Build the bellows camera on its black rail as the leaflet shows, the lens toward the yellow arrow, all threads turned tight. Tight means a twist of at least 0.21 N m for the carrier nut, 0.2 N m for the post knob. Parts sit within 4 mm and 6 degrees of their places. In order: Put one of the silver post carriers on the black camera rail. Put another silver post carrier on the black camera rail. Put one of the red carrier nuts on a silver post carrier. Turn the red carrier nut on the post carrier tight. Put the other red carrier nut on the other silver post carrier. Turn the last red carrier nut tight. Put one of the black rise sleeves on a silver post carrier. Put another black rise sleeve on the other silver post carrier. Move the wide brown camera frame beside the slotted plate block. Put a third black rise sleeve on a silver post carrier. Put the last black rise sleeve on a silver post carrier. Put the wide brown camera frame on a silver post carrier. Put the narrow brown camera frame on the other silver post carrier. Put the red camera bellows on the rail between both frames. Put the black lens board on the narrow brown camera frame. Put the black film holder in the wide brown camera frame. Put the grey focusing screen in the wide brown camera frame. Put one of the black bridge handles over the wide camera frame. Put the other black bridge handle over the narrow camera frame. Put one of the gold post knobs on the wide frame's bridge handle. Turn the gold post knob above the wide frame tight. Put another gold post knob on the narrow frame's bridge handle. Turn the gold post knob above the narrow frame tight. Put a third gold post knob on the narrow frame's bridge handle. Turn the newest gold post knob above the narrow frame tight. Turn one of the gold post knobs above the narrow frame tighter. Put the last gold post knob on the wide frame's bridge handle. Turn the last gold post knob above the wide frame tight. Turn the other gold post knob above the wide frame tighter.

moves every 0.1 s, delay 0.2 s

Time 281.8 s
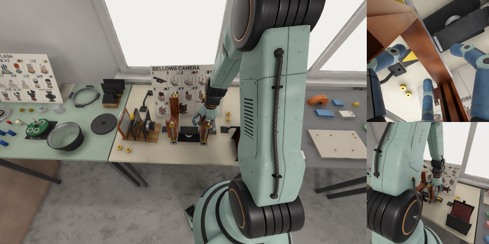C555 R528666361495600498451499587078t500453647i541523647m459523646e534527321

R500460500
R500460500499500500500
R500464500
R500470500
R500478500
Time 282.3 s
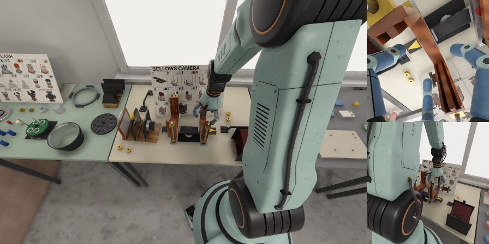C555 R528646361495600498451500587078t500453647i541523647m459523646e535517307

R500485500
R500493500
hold
R500500500
hold
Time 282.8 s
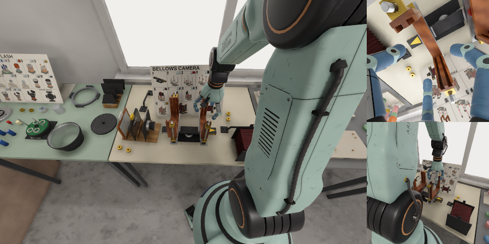C555 R528637361495600497451500587078t500453647i541523647m459523646e536514300

Rt500491500i507505500m492505500
hold
Rm492505500
Rm492505499
Rm492505499
Ri501500500m492505499
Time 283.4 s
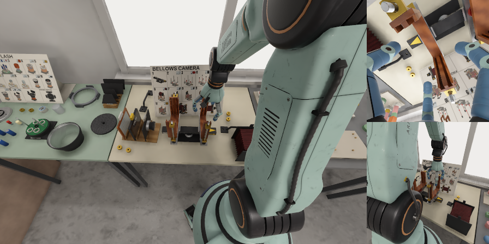C555 R528637361495600497451500587096t500445647i548528647m451528646e536514300

Rm492505498
Rm491505498
Rm491505498
Rm492505497
Rm492505497
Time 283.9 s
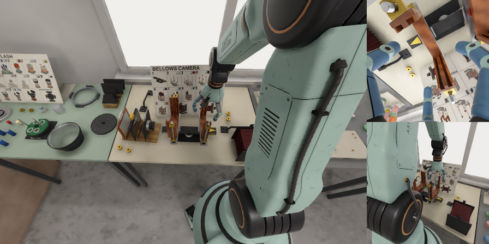C555 R528637361495600497451500587106t500444647i548528647m438536644e536514300

Rm492505497
Rm493504497
R502500500500501500500m494503498
R509497496500505500500m495502498
R517496491500511500500t500501500m496502499
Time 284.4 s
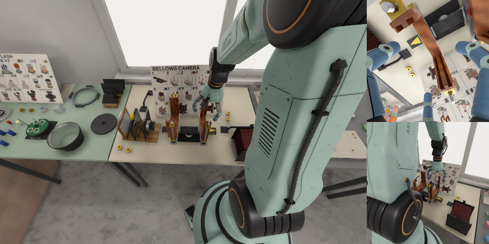C555 R528637361495600497451500587115t500444647i548528647m426543640e536514300

R527500486500517500500m497502499
R535507483499522499500t500502500m497502499
R543514479499528499500m497502499
R549519476499532499500m497502499
R553521474499534499500m497502499
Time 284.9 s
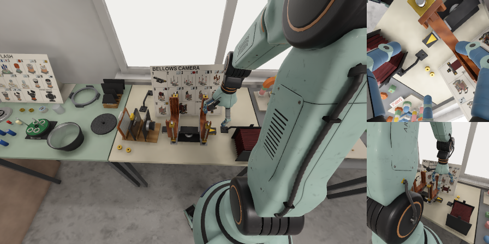C555 R541639355494600498479501598119t500446646i548528647m420546638e540512296

R552521474499534499500t500501500m497502499
R546519477499530499500m497502499
R538516481499525499500t500501499m497502498
R528511486499518499500m497502498
R519508490499512499500m497502498
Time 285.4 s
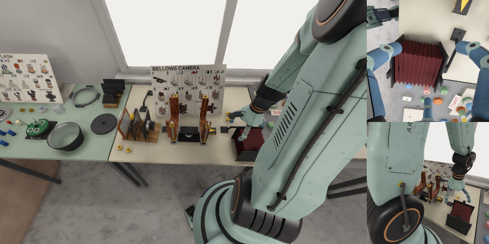C555 R570650340494600500543502590122t500447646i548528647m415549636e552513298

R509504495
R503501499m498501499
R500500501500500499500t500501500m498501499
Rm498501499
R500500500m497501498
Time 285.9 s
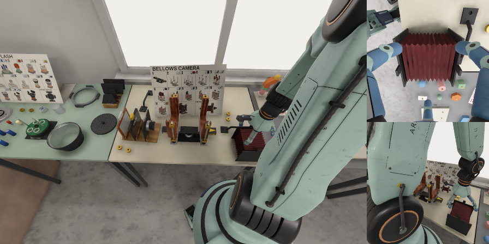C555 R575652338494600500552503585125t500448645i548528647m411552634e555514299

R500501500m497501498
R500506500
R501512501m498501499
R501519501m498501498
R501524501m498501498
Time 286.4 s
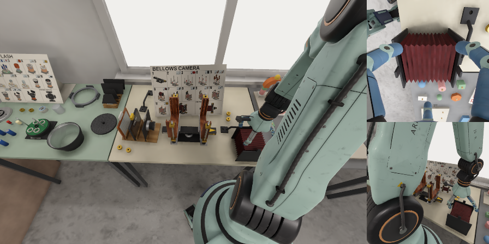C555 R575654338495600500552503585127t500448645i548528647m408553631e555514301

R500524500
R500520500
R500514500
R500509500
R500505500t500501500
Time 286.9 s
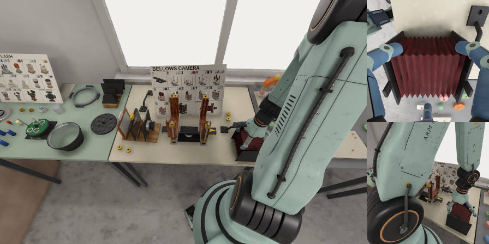C555 R575665338495600500552503585129t500448645i548528647m405554629e560521311

hold
hold
Rt500489501i496498500m525486516
Rm528484517
Ri496498500
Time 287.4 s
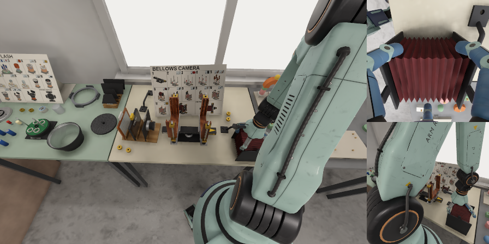C555 R575667338495600500552503585128t500449646i548528647m406554630e561522313

Rt500494500i495499500m511494507
Rt500492500i494501500
hold
hold
hold
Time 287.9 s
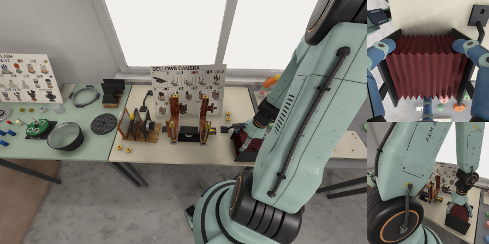C555 R575667338496600500552502585123t500436647i548522647m420545641e560522313

hold
Ri493502500
hold
Rt500500499i494503500m513494507
Rt500508500i485498498m523489509
Rt500515500i476492496m533483511
Rt500517501i472490495m536481511
Ri473492495
Rt500513500i476497496m535481510
Ri477499496
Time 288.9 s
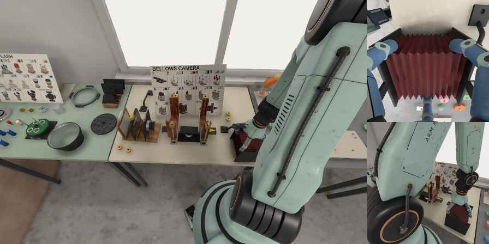C555 R575667338496600500552502585116t500441647i545517646m422544642e560522313

R500501501500500501500i476500496m534480510
Ri476501496
R500500501
R499494501
R497486501500498501500i475502496m534479510
R491474502500494500500
R483463503500489500500i475503496
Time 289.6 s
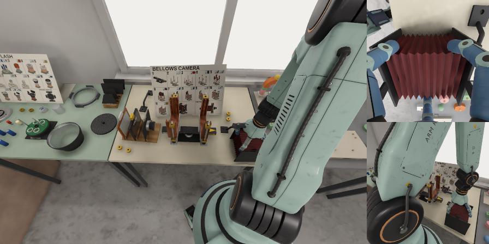C555 R575666338495600500553503585114t500442648i544516646m422544642e560522312

R475457505500484500500
R471456507500481500500i475504496
R469455507500480500500
R469455507500480500500
R469455507500480501500
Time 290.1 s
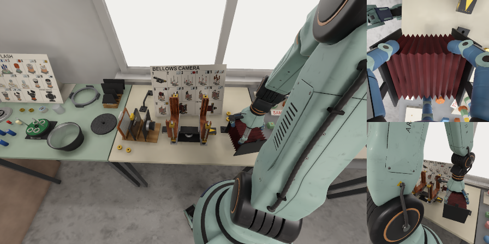C555 R565646341495600499531502595114t500442648i543517646m421544642e548512295

R469455507500480501500i478495496m536481511
R469455508500479500500
R468455508500479500500
R468456508500479501500
R466457508500478501500t500512500i476499496m534480510
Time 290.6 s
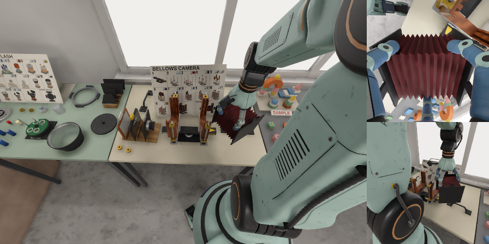C555 R548622344496600498494502600114t500442648i544515646m422544642e541507276

R462462509500476501500
R458469510500473500500
R454482512500470500500i476501496m533480510
R452493512500469501500
R458501510500473501500
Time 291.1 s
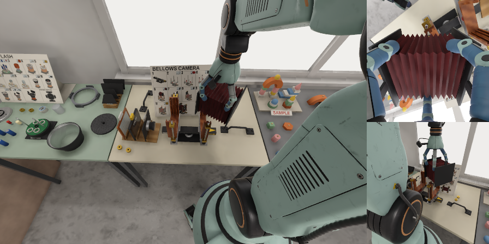C555 R528600349498600497451502587113t500442648i544514646m422544642e540506269

R468506508500479501500
R480509505500487501500
R488511503500493501500i475502496m533479510
R494511502500496501500
R497511501
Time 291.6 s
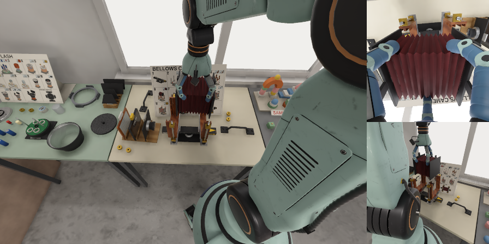C555 R509601353499600496419502558113t500442648i544514646m422544642e537507278

hold
R500501500
R500499500501500500500
hold
R500500500i475503496m533479510
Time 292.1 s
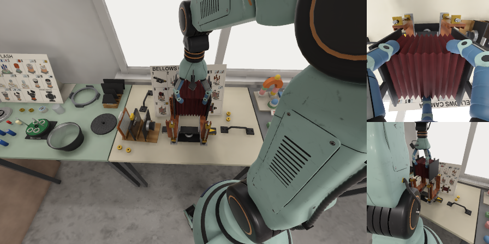C555 R507605354499600495417502555113t500442648i543515646m421543642e536508281

R500501500
R499503500
R499503501500499499500
R499503501
R498503500
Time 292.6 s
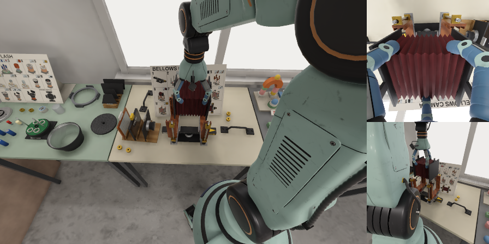C555 R507606354499600496417501555113t500443648i543516646m420542642e536508281

R499504500
R500504500
R500504500
R500504500m535481511
R500504500
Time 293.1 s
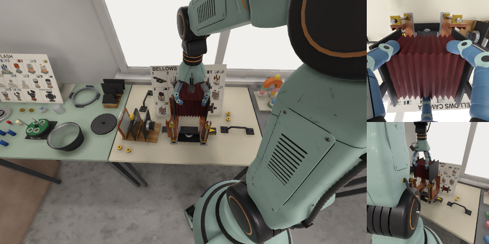C555 R506608354500600496416502555113t500443648i542516646m420542642e535508283

R500504500
R500504500
R500504500
R499504500
R499503500
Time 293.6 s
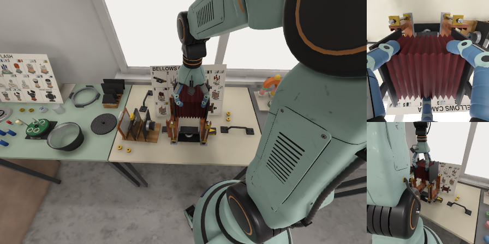C555 R506611354500600496416502554113t500443648i543516646m420543642e534509284

Ri475503496
R500499500
hold
R500501500
R500508500
R501516500500500501500
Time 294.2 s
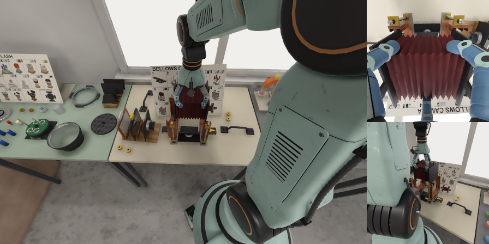C555 R506612354500600496416502554113t500443648i543516646m420543642e534509284

R500526500i474504496
R500534500
R500539500
R500538500
R500532500
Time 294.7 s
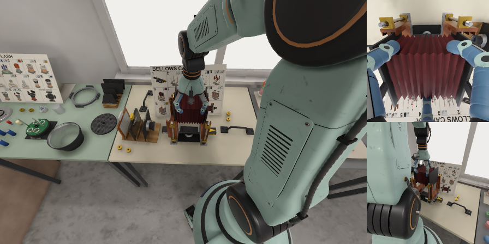C555 R506624354500600495416502554113t500443648i542516647m420543642e532510290

R500524500
R500516499
R499509500
hold
R500500500
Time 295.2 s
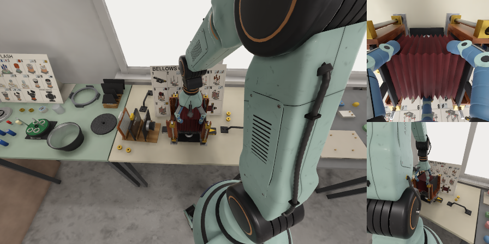C555 R506640354500600495416502554113t500443648i542516647m420543642e529514299

hold
hold
Rt500498498i499509500m490506493
Rt500495497i501510499
Rt500493497i502511499m490506493
Rt500500499i502511499m490506492
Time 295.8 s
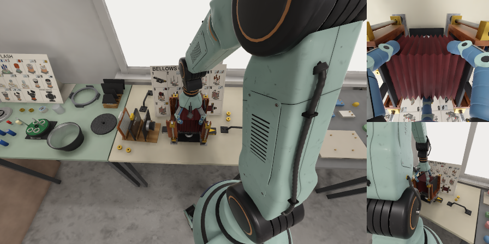C555 R506641354499600495416502554120t500442646i542519647m414547638e528515300

Rt500504500m492505492
Rt500509500i502511500m495503495
Rt500512500
Rt500512500i500510501
Ri499510501
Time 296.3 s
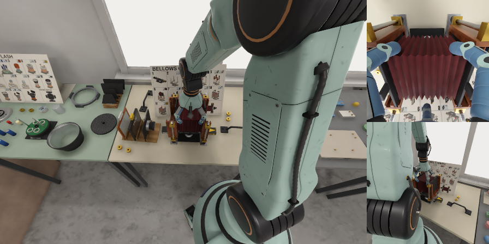C555 R507641354500600495416502554125t500447645i543522646m403553629e528515300

Rt500507499i498509501
Rt500503499i497508500
Rt500499498i496508499
Rt500496498i495507498
R498497502
R498493501t500496502i499502499
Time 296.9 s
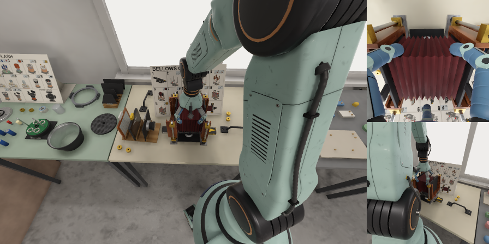C555 R506640354499600495416502554123t500450645i541522647m403554628e528515300

R498485501t500497503
R499479500i498502500
R500478499
R501486500t500501499m500501499
Rm500502499
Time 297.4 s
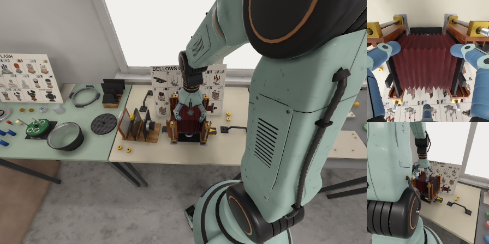C555 R506633353499600496416502554127t500444647i541525646m403554628e530513295

hold
R500500500t500501500
R500494500m500501499
R500486500
R500488500
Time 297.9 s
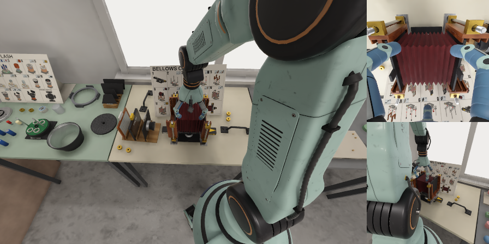C555 R506631353499600496416502554126t500446646i540525646m403556627e531512293

hold
hold
R500490500501500500500
R500480499503500500500
R500480499503500499500
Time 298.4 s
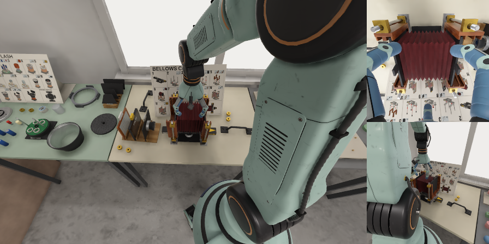C555 R506627353499600496416502554125t500446646i540525646m405555629e532511291

R500485499502500499500
R500492500
R500497501
hold
hold
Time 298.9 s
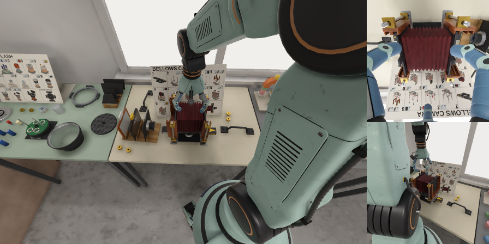C555 R506618353500600500416500554125t500446646i540525647m405555629e534509284

B500500499
B504504493
B511511481
B519519468
B525524458
B529528451
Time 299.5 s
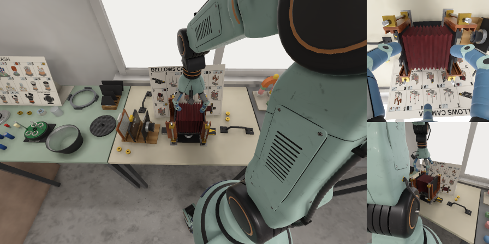C555 R506618354500600500416500554125t500446646i540525647m405555629e531509286

B531530447
B532530447
B529527452
B523522460
B517516470
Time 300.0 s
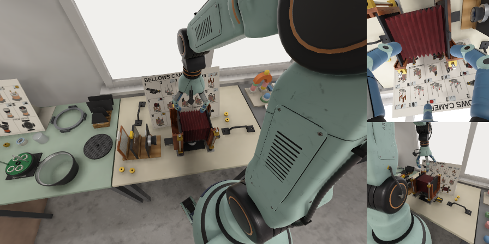C555 R506618354500600500416500554125t500446646i540525647m405555629e534509285

B509509483
hold
hold
hold
hold
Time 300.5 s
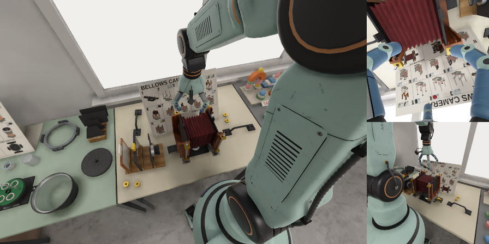C555 R506618353500600500416500554125t500446646i540525647m405555629e534509285

hold
hold
hold
R492502495500496500500t500492501i497496500m518490514
R481504490500491500500t500499501i490493500m535480518
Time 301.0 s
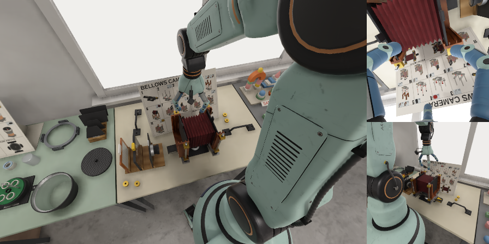C555 R506618354500600500416500554125t500446646i540525647m405555629e534509285

R469506484500486500500i490493500
R462508479500482500500t500502500i490494500m521488506
R457511476500479500500i490494500m513492501
R456514476500478501500t500501500i490494500m511493500
R458521477500480501500t500505500i490494500m511494500
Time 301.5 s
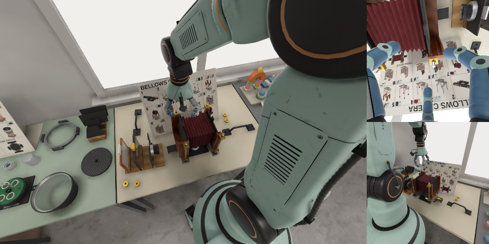C555 R492622346501600500406501533090t500444647i529517647m440535646e530509285

R461529479500481501500t500509500i495497500m511494500
R464535481499482501500t500510500i496498500m511494500
R466536482499484501500t500512500m511494500
R470532484500486501500t500512500m511494500
R475528486500488501500t500512500m510494500
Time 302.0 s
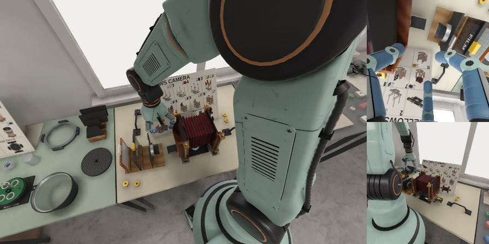C555 R472634335501600500400501500065t500453647i519511647m455526646e519513290

R482520490500492501500t500513500m510494500
R488513494500494501500t500513500m510494500
R494507497t500511500m510494500
Rt500506500m510494500
Rt500502499i498499499m501499499
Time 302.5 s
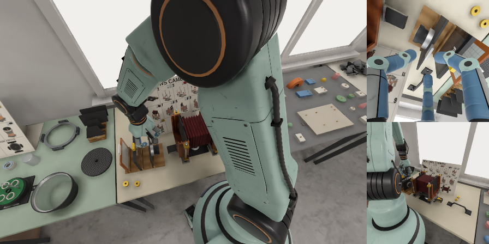C555 R460648328500600500402500480036t500475647i517510647m472516646e507519294

Rt500508497i491495496m507496497
Rt500502499i498499499m502499499
R499505500t500507497i493496496m509495497
R499510501t500510496i488493493m515492494
R499513501t500511495i487492492m515492493
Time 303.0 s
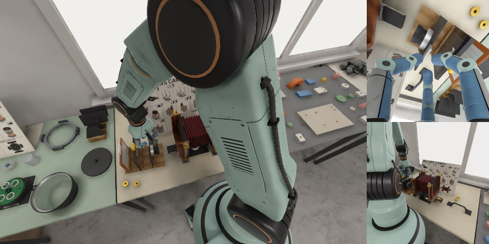C555 R460648328500600500402500480020t500483645i512507645m481511645e507519294

R499515500t500492504i510505505m495502504
R500513500t500489505m491505506
R500508500i512507506
Ri514509508
R500507500i517511510
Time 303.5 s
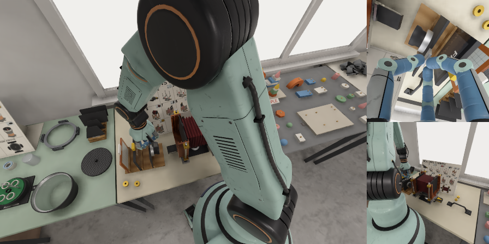C555 R459654328500600500402500480013t500481646i506503639m484509646e503522297

Ri520513511
Ri522515512
Rt500506499i513509510m504498500
Rt500506500i508506508
Rt500505500i507505508m504498500
Rt500505500i507505508m504498500
Rt500505500i507505508m504498500
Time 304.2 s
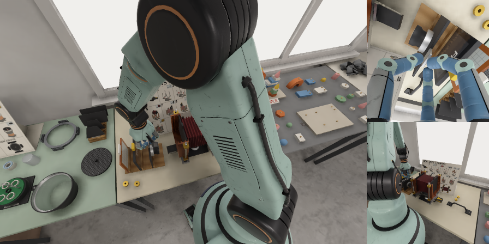C555 R459654328500600500402500480010t500484646i506503639m485509647e503522297

Rt500500499i507505508m504497500
Ri511507507m504497500
Rt500500499m504497500
Rm505497500
hold
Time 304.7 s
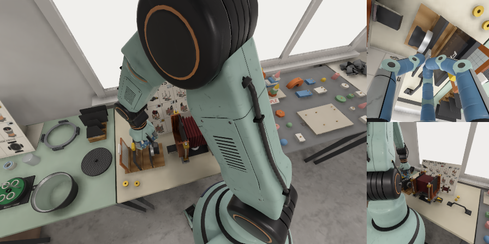C555 R459654328500600500402500480004t500486647i505502639m491505647e503522297

Rt500506497i504504505m507496495
Rt500511494i498500501m514492489
Rt500515492i493498499m518489486
hold
hold
hold
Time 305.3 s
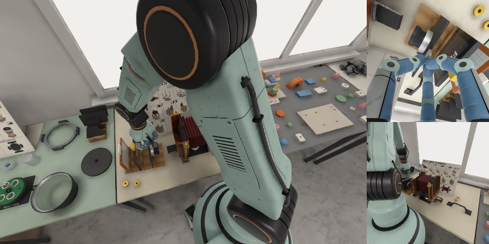C555 R459655328500600500402500480000t500488645i505501638m494504646e503522297

R499500500
hold
Ri494499499
R501502500i493499498
R500500500
hold
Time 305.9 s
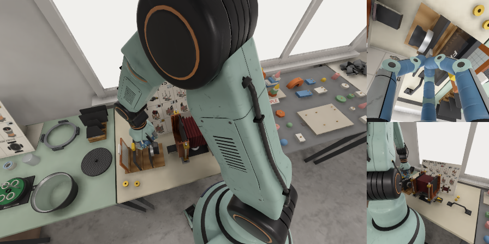C555 R459654328500600500402500480000t500489645i505500639m496506646e503522297

Rt500510495i496501500m512489490
Rt500505498i501504503m507492495
Rt500503499i503506504m504494497
R500500500
hold
Rt500504498
Ri502505503
Ri503505503m503494496
